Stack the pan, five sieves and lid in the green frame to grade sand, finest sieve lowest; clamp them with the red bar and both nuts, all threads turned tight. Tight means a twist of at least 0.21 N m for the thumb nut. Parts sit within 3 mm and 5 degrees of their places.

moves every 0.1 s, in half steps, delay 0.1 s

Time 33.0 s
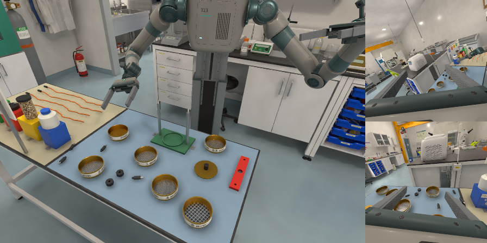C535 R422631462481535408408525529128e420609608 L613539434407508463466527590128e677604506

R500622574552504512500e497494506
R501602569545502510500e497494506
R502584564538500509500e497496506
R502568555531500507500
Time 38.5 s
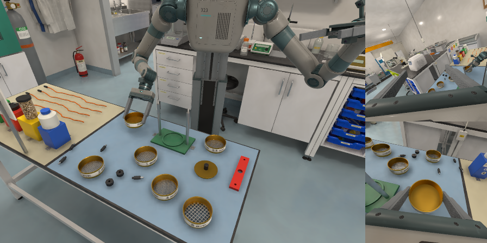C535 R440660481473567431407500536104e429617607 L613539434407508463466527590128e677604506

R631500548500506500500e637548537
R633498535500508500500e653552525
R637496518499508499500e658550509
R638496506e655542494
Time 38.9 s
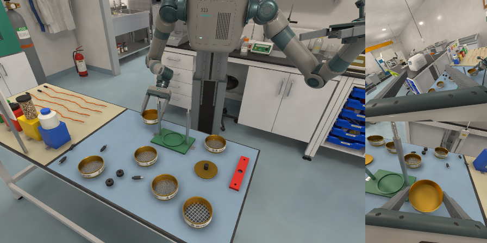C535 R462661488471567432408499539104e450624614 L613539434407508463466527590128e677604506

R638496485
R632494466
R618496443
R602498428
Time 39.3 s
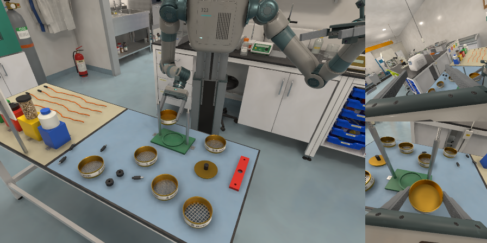C535 R484660485469567432409500541104e475632611 L613540434407508463466527590128e677604506

R570504419
R539510421e550528416
R506514429e522522426
R486516437e503518435
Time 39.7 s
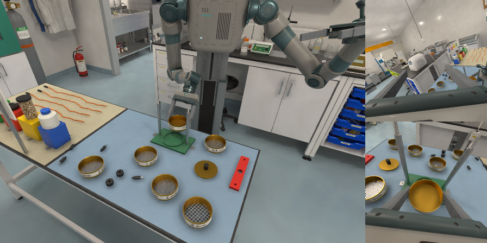C535 R496661472470567432409500541104e489638597 L613540433407508463466527590128e677604506

R475516444e487516441
R473516446e482514445
R472514452e482510451
R476512459500500500500e485508457
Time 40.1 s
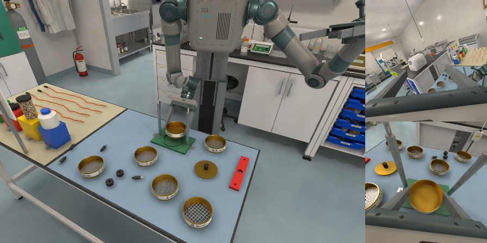C535 R493664462470567432409500540104e488641588 L613540434407508463466527590128e677604506

R483506475
hold
R496498498
hold
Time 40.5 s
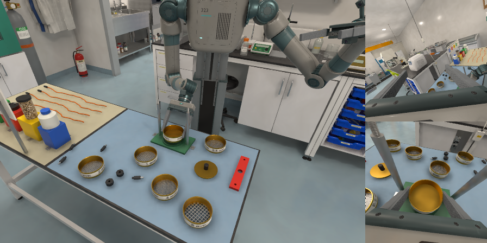C535 R490666458470567432409500540104e486642582 L613540433407508463466527590128e677604506

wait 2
R497504503
R496510504
R496516504
R498520504
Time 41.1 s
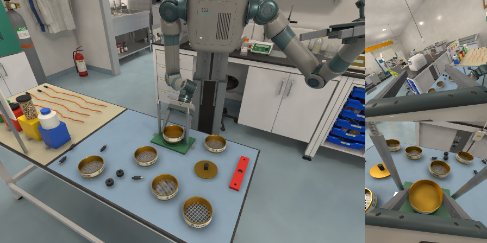C535 R490666458470567432409500540104e486642582 L613540433407508463466527590128e677604506

R498520504
R500518503
R499512501
hold
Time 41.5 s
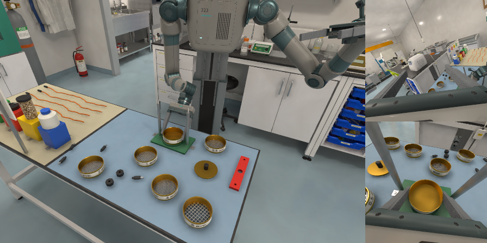C535 R490670458470567432409500540104e485642583 L613540434407508463466527590128e677604506

hold
hold
R499502501500500500510
R499502501500500500509
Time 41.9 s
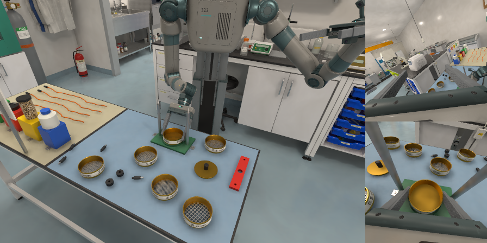C535 R490671458470567432409500540105e485642583 L613540434407508463466527590128e677604506

hold
hold
R502492511
R509482527
R521468549
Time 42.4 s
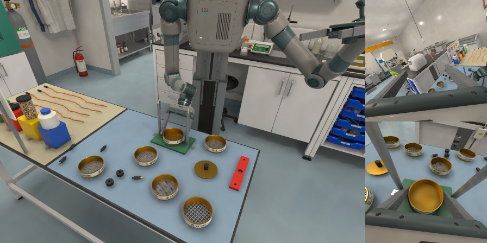C535 R490671458470567432409500540113e485642584 L613540433407508463466527590128e677604506

R530456568
R541448580500496500500
R552442580500490500500e523478569
R564446569500478500515e509480560
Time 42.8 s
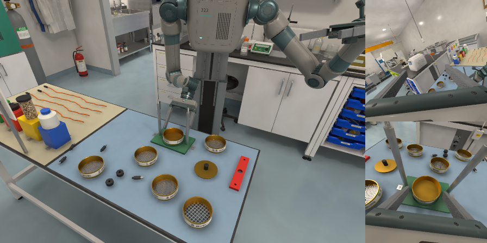C535 R494665467471567432408500540113e487640592 L613540434407507463466527590128e677604506

R576454550500468500500e494486541
R587464529500462500500e480496516
R594470514500458500500e478504493
R605476499501456499500e484510471
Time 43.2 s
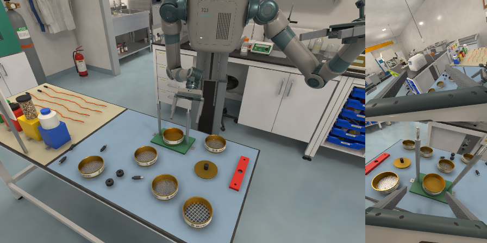C535 R506657477481567428403500525128e487637600 L613540434407507463466527590128e677604506

R614482485501454499500e488518446
R617490471501454499500e468524412
R611500461500454500500e449526392
R594512452499458499500e429522375
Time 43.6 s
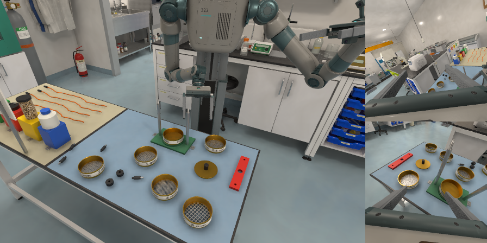C535 R525653475500568426400500501128e485639593 L613540434407508463466527590128e677604506

R576526444499464499500e433516380
R555534444499472499500e450508402
R535534452499482499500e473504432
R518526467e486502461
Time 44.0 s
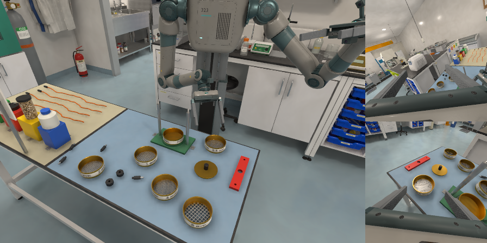C535 R539657466515567427402499479128e475642574 L613540433407508463466527590128e677604506

R506514483e492502480
R500504494500498500500e496500490
R497500500500498500500e499500496
hold
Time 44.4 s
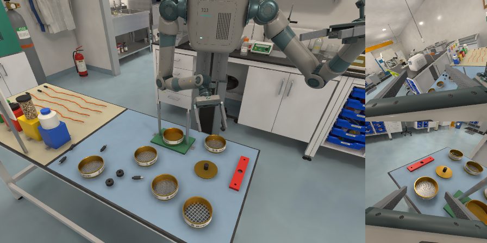C535 R541660462518567428403500475128e473643569 L613540434407508463466527590128e677604506

hold
hold
R502512490
R505526476
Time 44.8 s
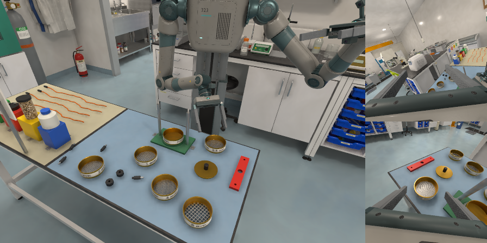C535 R541660462519567428403500475128e473643569 L613540434407508463466527590128e677604506

R507538461
R509542454
R510544452
R513542455
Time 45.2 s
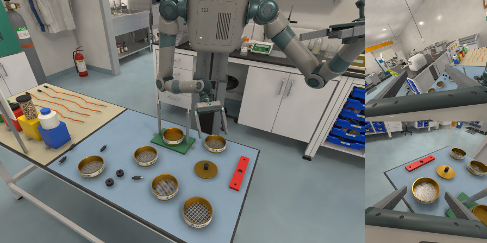C535 R543667455518567428403500475128e474643565 L613540433407508463466527590128e677604506

R510536461
R508530468e514500477
R504518480
R500510492
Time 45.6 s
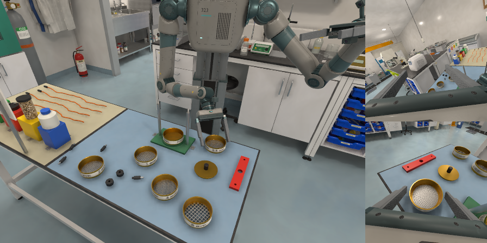C535 R545673448518567428403500475128e476643560 L613540433407508463466527590128e677604506

hold
R499500501
hold
R499498501501500499460
R499498501501500499460
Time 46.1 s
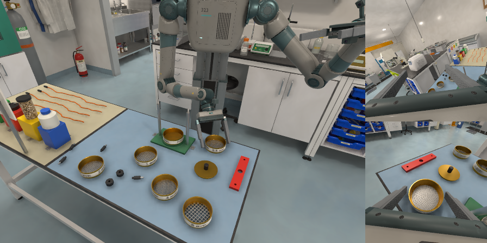C535 R545674448519567428403500475128e476643559 L613539434407508463466527590128e677604507

R499498501500500500460
R499498501500500500490
R500498503500500500490
R500498503500500500490
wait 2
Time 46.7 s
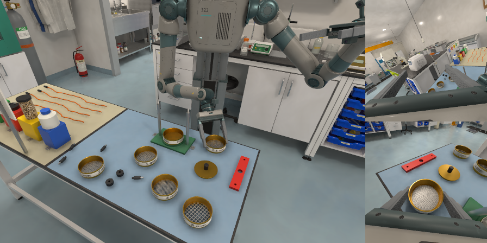C535 R545674448519567428403500475104e476643559 L613540434407508463466527590128e677604507

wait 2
R497474503
R494450505500502500500
R482422516499510499500e517502506
R467412533500520500500e530504527
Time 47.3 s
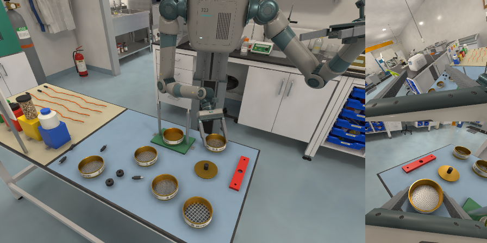C535 R545671448519567428403500475104e476643558 L613540433407508463466527590128e677604507

R445416556500532500500e539504557
R425426578499540501500e539500581
R407442591499546501500e533496600
R396456593499548501500e528492607
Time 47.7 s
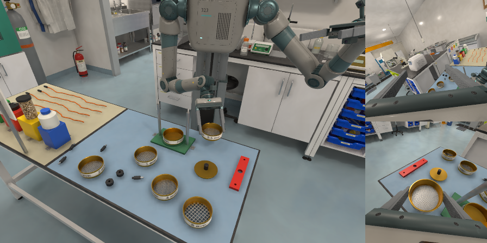C535 R538658455508567427401500489104e481643566 L613540433407507463466527590128e677604506

R385468587500550500500
R376480578500550500500
R369492561500548500500
R369502541499544501500
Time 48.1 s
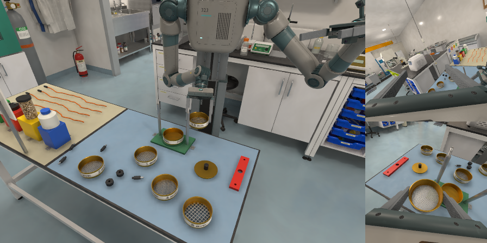C535 R520652469489567427401501516104e484642582 L613539434407507463466527590128e677604506

R382512508500536503500
R403516480500528503500
R430518459500518503500
R450518451500510500500e493508460
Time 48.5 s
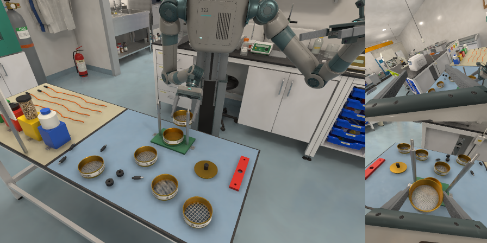C535 R500653472473567431407500537104e480641587 L613539434407508463466527590128e677604506

R463518447
R468516451
R474514454
R476512459
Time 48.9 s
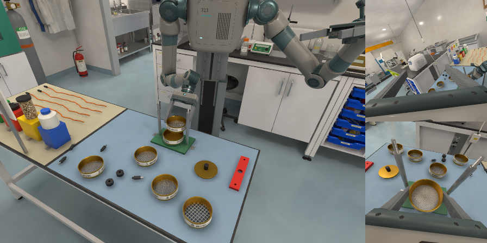C535 R493656463470567432409500541104e479642580 L613540433407508463466527590128e677604506

R484506474
hold
hold
hold
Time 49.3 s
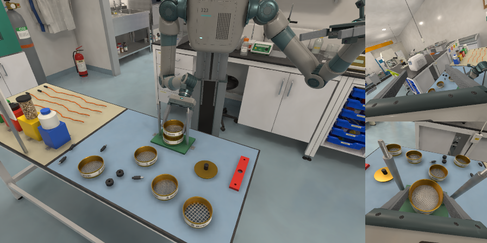C535 R490658458470567432409500541104e476642576 L613540433407508463466527590128e677604506

R499498501
hold
hold
hold
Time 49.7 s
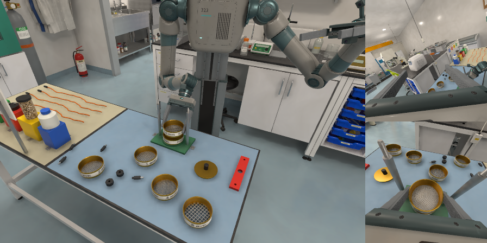C535 R490658458470567432409500541104e476642576 L613540434407508463466527590128e677604506

R497506503
R494512503
R494520503
R496520501
R497522503
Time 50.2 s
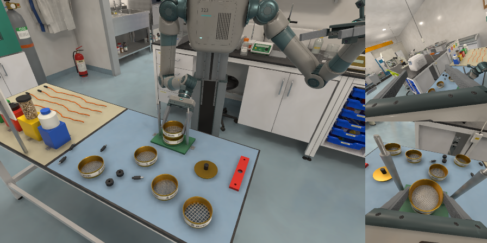C535 R490660458470567432409500541104e476642576 L613540434407508463466527590128e677604506

R498520504
hold
R500506503
hold
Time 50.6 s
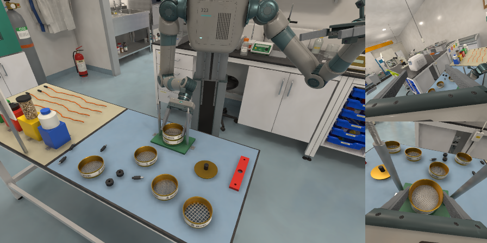C535 R490663458470567432409500541104e475642577 L613540434407508463466527590128e677604506

hold
R499502501500500500510
hold
hold
hold
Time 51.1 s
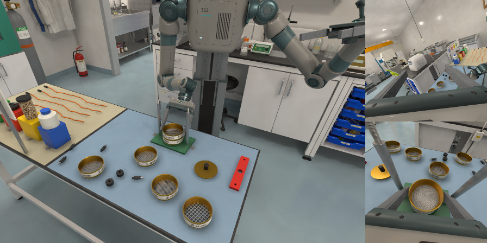C535 R490664458470567432409500541114e475642577 L613540434407508463466527590128e677604506

R500496506
R506486521
R515474540
R527460562
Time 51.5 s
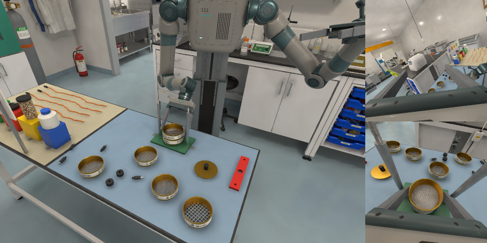C535 R490663459470567432409500541114e475642578 L613540433407508463466527590128e677604506

R532452576e530490559
R522458586500496500500e514486571
R503472586500492500514e482478581
R472498588500488500500e432468592
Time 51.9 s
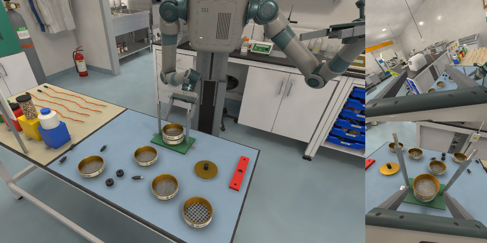C535 R495656471471567432408500540114e478640587 L613540434407507463466527590128e677604506

R443518588500486500500
R416536583501484499500
R399542574504484499500
R387534555504484499500
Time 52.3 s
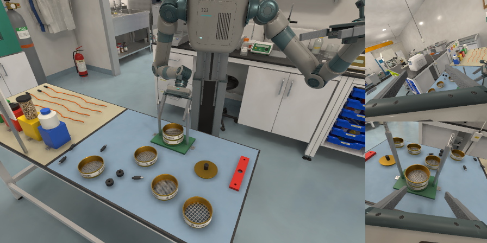C535 R485659485477568430405500532128e463634603 L613539434407507463466527590128e677604506

R380524535504486499500
R375506503504486499500
R374492475503486500500e344414475
R378482450499486501500
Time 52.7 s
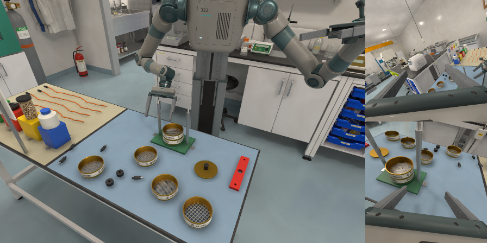C535 R466663490483569430403500524128e435619609 L613539434407507463466527590128e677604506

R384478433494484503500
R393474419490482501500
R402474408489480502500
R418472396487478501500e413436426
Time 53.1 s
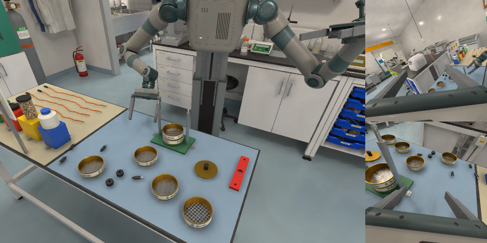C535 R447660478490567427401500514128e412605601 L613539434407508463466527590128e677604506

R437472387487474501500e426446416
R469472384489468500500e437456405
R503474385492462500500e449464395
R544480391494458500500e462478385
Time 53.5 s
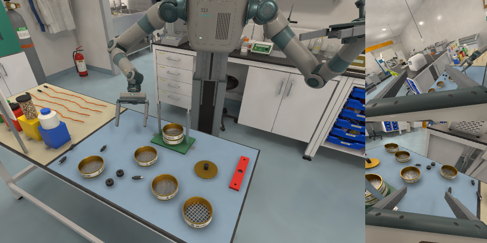C535 R438656459502562422400500498128e399596587 L613539434407508463466527590128e677604506

R574488400499456501500e475490379
R590508417500458500500e491504386
R588524436501462501500e501510401
R568538462503472500500e509516430
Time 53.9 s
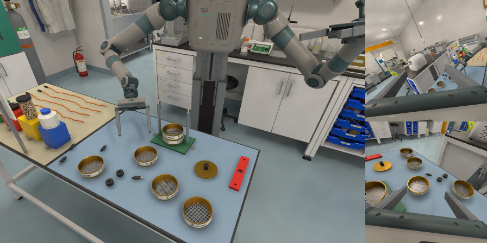C535 R449655443520561423403500475128e394594569 L613540433407508463466527590128e677604507

R543540482501480499500
R521530497
R508516500500496500500
hold
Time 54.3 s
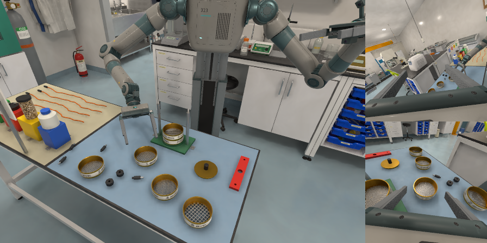C535 R456661439528561426406500465128e396596560 L613539434407508463466527590128e677604507

hold
hold
R506510489
R511522474
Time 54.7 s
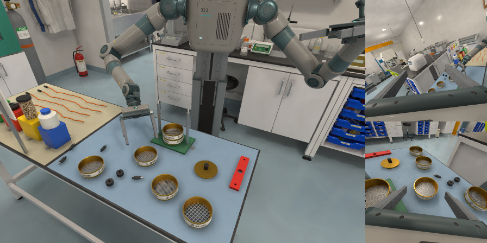C535 R456661439528562426406500465128e396596559 L613539434407508463466527590128e677604507

R517534460
R519538453e524524446
R520540451
R519538453
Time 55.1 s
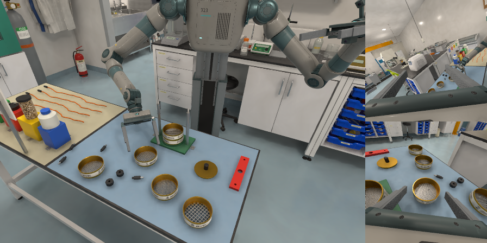C535 R459667432528561426406500465128e399600554 L613539434407508463466527590128e677604507

R517534460
R514528465
R508518479e511506471
hold
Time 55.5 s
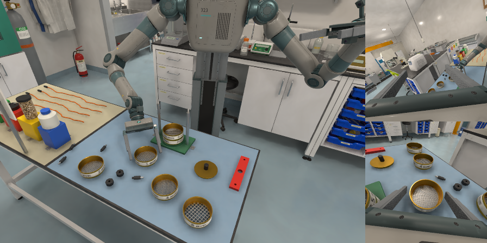C535 R462673425528561426406500465128e403604546 L613539434407508463466527590128e677604507

hold
hold
hold
R500498503500500500460
R501498501500500500460
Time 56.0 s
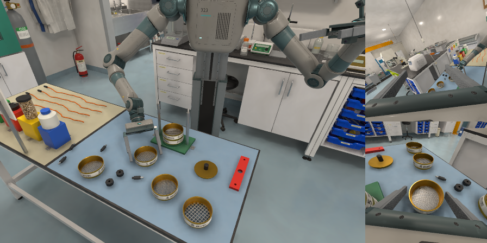C535 R462674424528562426406500465128e404604544 L613539434407508463466527590128e677604507

R500498500500500500460
R501498501500500500490
R499498501500500500490
R500498503500500500490
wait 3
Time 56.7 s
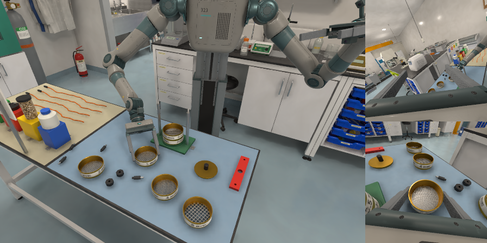C535 R462674424528562426406500465104e404604544 L613539434407508463466527590128e677604507

hold
R499474501
R493450504500502500500
R476428509499504501500
R455426522500508500500
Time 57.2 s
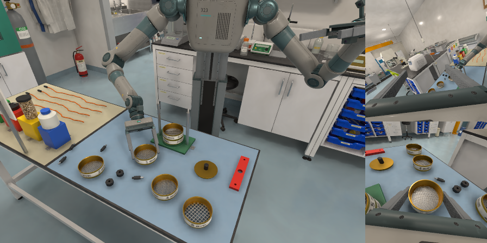C535 R461669424527562426406500465104e403603544 L613539433407508463466527590128e677604507

R430440548499514499500
R415458573499518499500e462462586
R419480601499522499500
R438494619499526501500
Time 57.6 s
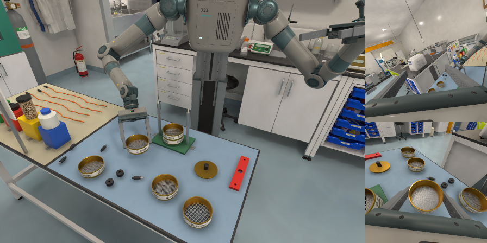C535 R450660432522562424404500473104e396595552 L613540433407508463466527590128e677604507

R466506634499528501500
R490510640499530501500e528522637
R512512641500530500500e544532636
R527514638500530500500
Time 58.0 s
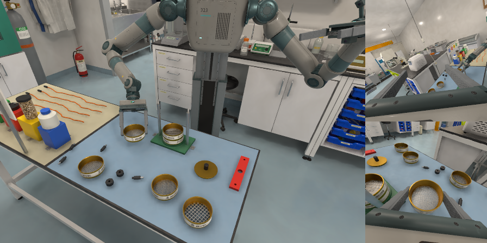C535 R444661454510562422401500488104e395594574 L613539434407508463466527590128e677604507

R541512636500528500500
R551510632499528501500
R567506626497528500500e605554626
R579504618497528500500e624560623
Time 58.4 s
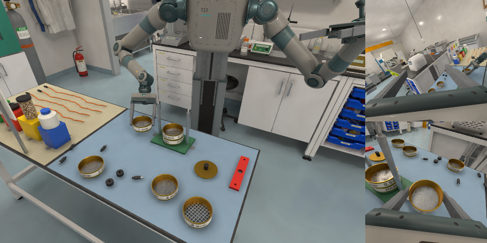C535 R450663476497562422400500504104e405600595 L613539434407508463466527590128e677604507

R592498609500526500500e640562613
R604494595500522500500
R616486578500520500500
R623482563500518500500
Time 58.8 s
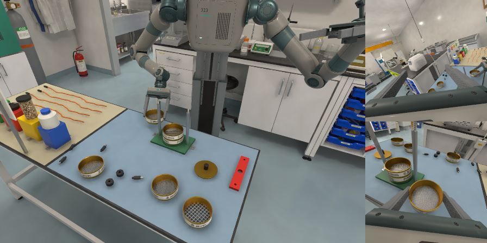C535 R466663494486562423402500518104e426610614 L613539434407508463466527590128e677604506

R630472544500518500500
R631466524499516499500
R625458497499516499500
R610452472499516499500
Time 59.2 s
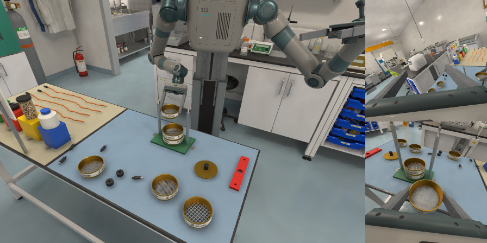C535 R487659501478561424404500528104e454619624 L613539434407508463466527590128e677604506

R582446438500516500500
R555444412500518500500e651566404
R519448388499518499500e621566375
R492458377499516499500e594560360
